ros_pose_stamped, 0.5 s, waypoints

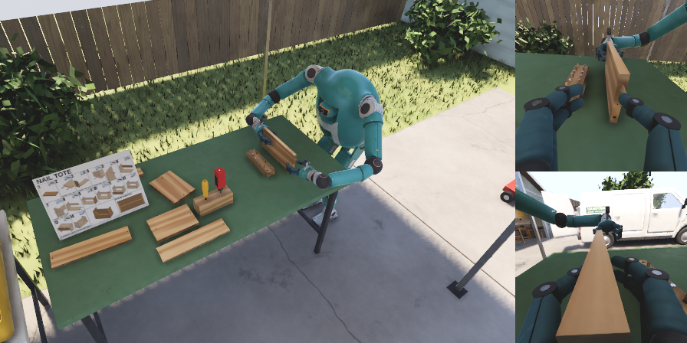R 502 -48 102, 0 100 -1, 100 0 0, 28, tips 0 -23 146, 12 22 147, -12 22 147. L 533 198 117, 0 -97 -25, -100 0 0, 50, tips 0 34 145, 12 -33 147, -12 -33 147. Base. Camera 1509 1234 1359, -43 -60 -68, -84 54 5
right_pose: {position: {x: 0.5019, y: -0.0480, z: 0.1017}, orientation: {x: -0.502, y: -0.504, z: -0.496, w: 0.497}}
right_gripper: {position: 0.0283}
right_thumb: {thumb_x: 0.0000, thumb_y: -0.0231, thumb_z: 0.1458}
right_index: {index_x: 0.0115, index_y: 0.0223, index_z: 0.1468}
right_middle: {middle_x: -0.0115, middle_y: 0.0224, middle_z: 0.1471}
left_pose: {position: {x: 0.5325, y: 0.1978, z: 0.1171}, orientation: {x: 0.561, y: -0.560, z: 0.431, w: 0.432}}
left_gripper: {position: 0.0496}
left_thumb: {thumb_x: 0.0000, thumb_y: 0.0337, thumb_z: 0.1447}
left_index: {index_x: 0.0115, index_y: -0.0331, index_z: 0.1471}
left_middle: {middle_x: -0.0115, middle_y: -0.0329, middle_z: 0.1470}
base: {forward: 0.0000, left: 0.0000, turn_left: 0.000}

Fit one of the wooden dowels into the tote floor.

right_pose: {position: {x: 0.4999, y: -0.0320, z: 0.1017}, orientation: {x: -0.499, y: -0.506, z: -0.494, w: 0.501}}
right_thumb: {thumb_x: 0.0000, thumb_y: -0.0235, thumb_z: 0.1459}
right_index: {index_x: 0.0115, index_y: 0.0221, index_z: 0.1462}
right_middle: {middle_x: -0.0115, middle_y: 0.0225, middle_z: 0.1468}
left_pose: {position: {x: 0.5331, y: 0.1823, z: 0.1171}, orientation: {x: 0.562, y: -0.556, z: 0.436, w: 0.431}}
left_gripper: {position: 0.0515}
left_thumb: {thumb_x: 0.0000, thumb_y: 0.0352, thumb_z: 0.1466}
left_index: {index_x: 0.0115, index_y: -0.0332, index_z: 0.1471}
left_middle: {middle_x: -0.0115, middle_y: -0.0328, middle_z: 0.1469}
base: {forward: 0.0000, left: 0.0002, turn_left: 0.000}
